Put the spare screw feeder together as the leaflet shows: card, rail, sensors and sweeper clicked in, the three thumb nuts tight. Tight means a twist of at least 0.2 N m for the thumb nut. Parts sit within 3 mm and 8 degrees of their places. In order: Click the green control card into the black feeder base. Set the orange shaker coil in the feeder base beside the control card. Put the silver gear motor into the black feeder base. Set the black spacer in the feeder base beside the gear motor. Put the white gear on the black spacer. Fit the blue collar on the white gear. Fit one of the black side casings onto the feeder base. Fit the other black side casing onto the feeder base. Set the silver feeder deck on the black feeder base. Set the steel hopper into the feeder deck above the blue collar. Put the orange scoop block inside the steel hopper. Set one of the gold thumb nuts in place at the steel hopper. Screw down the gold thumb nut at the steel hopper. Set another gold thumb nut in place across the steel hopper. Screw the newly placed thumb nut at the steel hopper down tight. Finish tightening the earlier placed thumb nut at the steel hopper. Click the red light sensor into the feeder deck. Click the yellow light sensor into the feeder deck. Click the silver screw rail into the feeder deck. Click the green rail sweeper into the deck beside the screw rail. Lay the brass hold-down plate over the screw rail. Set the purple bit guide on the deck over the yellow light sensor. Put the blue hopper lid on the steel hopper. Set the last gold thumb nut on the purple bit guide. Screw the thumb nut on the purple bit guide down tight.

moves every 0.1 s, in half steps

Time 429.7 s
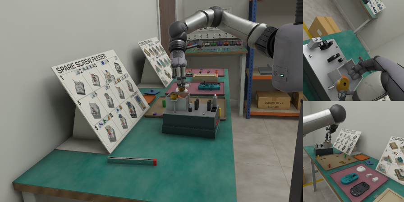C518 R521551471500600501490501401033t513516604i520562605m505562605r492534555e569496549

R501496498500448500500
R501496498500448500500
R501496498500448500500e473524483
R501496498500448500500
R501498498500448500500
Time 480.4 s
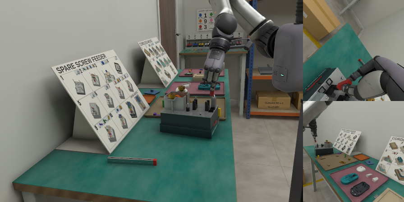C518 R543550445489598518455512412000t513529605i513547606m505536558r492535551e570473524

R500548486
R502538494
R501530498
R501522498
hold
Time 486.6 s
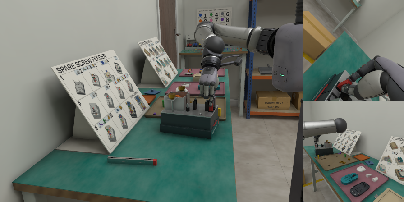C518 R542562444498600493458492410001t513528606i513547606m505536558r492535551e558511543

Rt500498500i500502500
Rt500497499i499504500
Rt500496500i499505500
Rt500493500i498512499m500500502r500499502
Rt500497500i499513498m500500503r500499503
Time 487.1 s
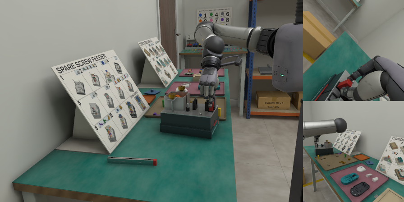C518 R542563445498600493458493410010t512522605i513553607m505536559r492534551e558511543

Rt500500499i499507497m500500504r500499504
Ri500501499m500500502
R501496498i500497500m500500502r500500502
R501482498500498500500t500501500i500497501
R502462501502492501500
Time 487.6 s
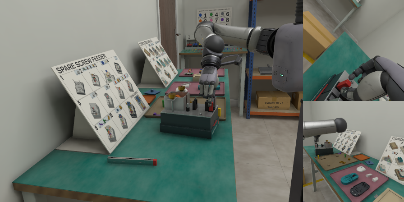C518 R542561445498600493459493409010t513524605i512555605m506536562r492534555e558511543

R505444508502480501500
R510434518503468499500t500496500i500504500
R516442531503458499500e525500532
R523456543503454499500
R526476549503450499500
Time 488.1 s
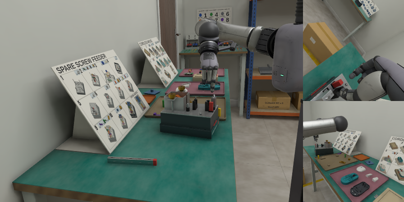C518 R544551450499600494481494402015t512520605i513559606m506536563r492534555e562509548

R526492552503450499500
R525504551503450499500
R526510549503450499500
R525514547502448501500
R523516545503448502500
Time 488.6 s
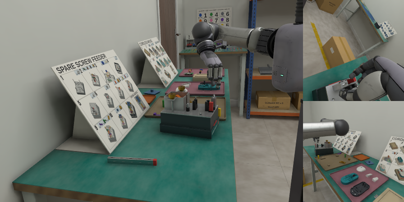C518 R550552461501600496516496401016t512520605i513559606m506536563r492534555e567514554

R523518545503448502500
R523520545503450502500
R523524545504450500500e508522510
R523530545504450500500e506526509
R523536545503450502500
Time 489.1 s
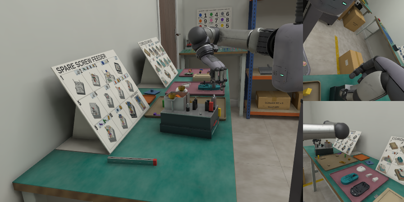C518 R554557471501600499550498413016t512520605i513559606m506536563r492534555e569518557

R522544544503450502500
R520552539502452501500
R518560532502456501500
R512558522502468501500
R509550513502480501500
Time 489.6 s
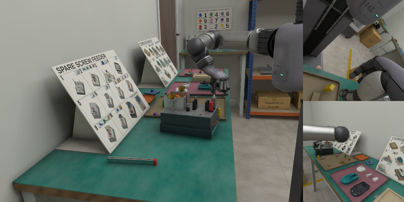C518 R557567477500600499572500431016t512520605i513559606m506536563r492534555e570522558

R504532505502490501500
R502518501
R501506498
hold
hold
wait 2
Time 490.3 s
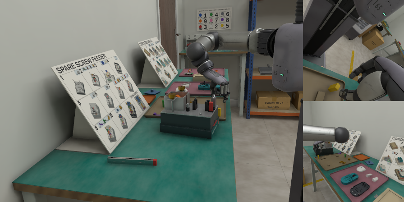C518 R558571478500600500575500434016t512520605i513559606m506536563r492534555e570523558

R501514498
R501528498
R501536498
R501536498
R499530497
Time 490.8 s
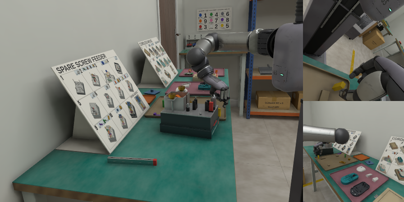C518 R558576478500600500575500434016t512520605i513559606m506536563r492534555e570525557

R501524498
R501518498501502498500
R501512498
R499508497
hold
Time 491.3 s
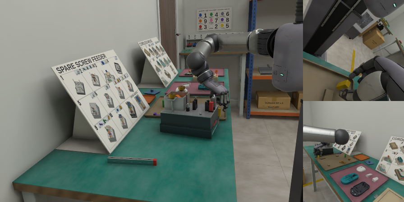C518 R558580478500600500574500433016t512520605i513559606m506536563r492534555e569526557

hold
Rt500506500i500495500
Rt500507500i500494500
Ri500494500
Rt500505500i501494500
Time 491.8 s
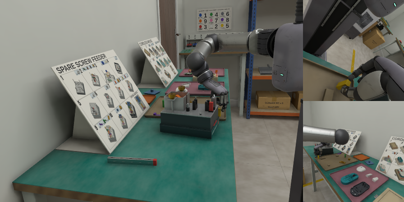C518 R558580478500600500574500433006t513526605i513553606m506536563r492534555e569526557

Rt500505500i501494500
Rt500505500i501494500
Rt500502500
Rt501504498i501494498m500500499r500500499
Rt501505498m500500497r500500498
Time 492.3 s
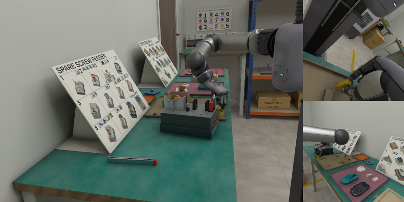C518 R558580478500600500574500433002t513528605i514549606m506536562r492534555e569526557

Rt501508498i501493498
Rm500500497r500500498
hold
hold
Rm500500498r500501498
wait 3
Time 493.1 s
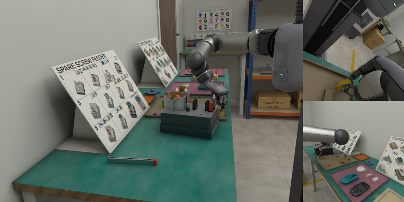C518 R558580478500600500574500433002t513529605i514549606m506536557r492535551e569526557

Re499486502
hold
hold
hold
hold
hold
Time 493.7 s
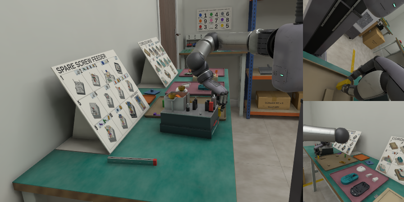C518 R558580478500600500574500433002t513529605i514549606m506536557r492535551e569524557

R501486498
R501472498
R498456496499508502500
R496448495497518501500
R492444495496532500500
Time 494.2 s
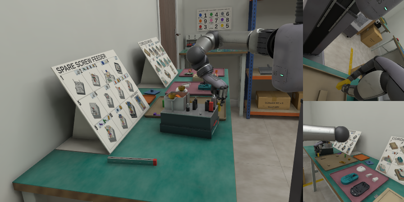C518 R557573478500600499570500429002t513529605i514549606m506536557r492535551e570522558

R490446494495540497500
R485448490495546497500
R483452489494548498500
R481456486494550498500
R481460486493550500500
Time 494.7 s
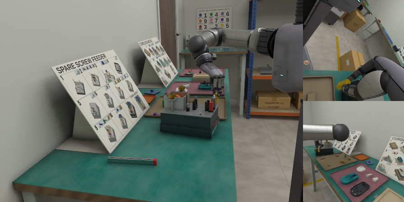C518 R554563476500600495544496410002t513529605i514549606m506536557r492535551e576519562

R479462484493550500500
R476464485494550501500
R474466481494550501500
R472466480494550501500
R471468479493550503500e510494506
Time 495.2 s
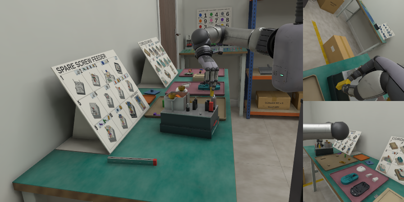C518 R549557473498600492510492401002t513529605i514549606m506536557r492535551e579517564

R471468479493550503500e507496504
R469470478493550503500
R468470475495550504500
R468472473495550504500
R466474471495550504500
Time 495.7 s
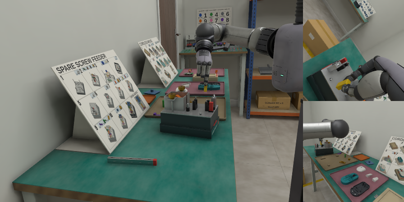C518 R543551469492599490479489403002t513529605i514549606m506536557r492535551e579515563

R467476470495550504500
R467476470495550504500
R468478468494550506500
R470478469496550507500
R473480469496550507500e463476465
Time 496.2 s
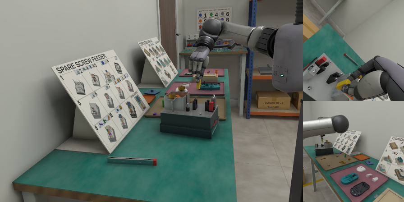C518 R535546463485599491445485418002t513529605i514549606m506536557r492535551e574509559

R475482468497550505500
R478484467497550505500
R481486467497550508500
R485486467497550508500
R491488469497550508500
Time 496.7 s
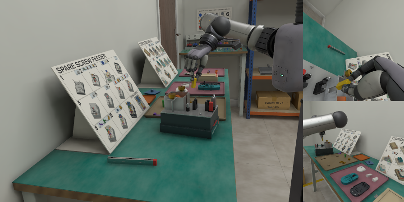C518 R531544457479598496421481442002t513529605i514549606m506536557r492535551e565503549

R498490470498552506500
R504492472500550507500e459466422
R511496471500550507500e462468414
R517498473500550507500e467468410
R526500474500550507500e470468405
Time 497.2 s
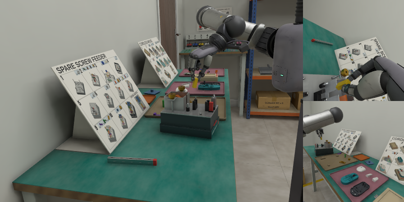C518 R532543452475597504407477473002t513529605i514549606m506536557r492535551e557496533

R531504477501550506500e477466401
R540508478503550507500e488456395
R545516481504550505500e505442390
R547520485503550507500e519436387
R548526488503550507500e529436386
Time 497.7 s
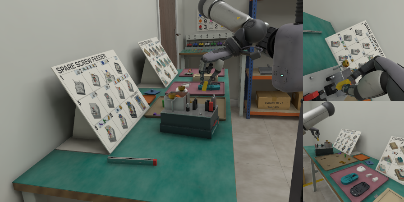C518 R540545448474596514404473506002t513529605i514549606m506536557r492535551e556486512

R543534492504550505500e536444386
R538540493504550505500e540456388
R529544495504548505500e537470396
R521546497504544505500e532484407
R514542497503532502500e524494428
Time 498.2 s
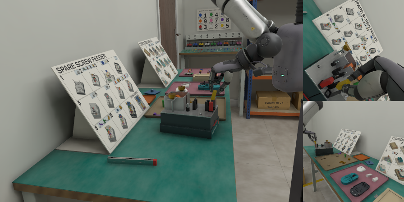C518 R546554447478594525412469536002t513529605i514549606m506536557r492535551e563478491

R508536498e516498451
R504528500500508500500
R502520501
R500512500
hold
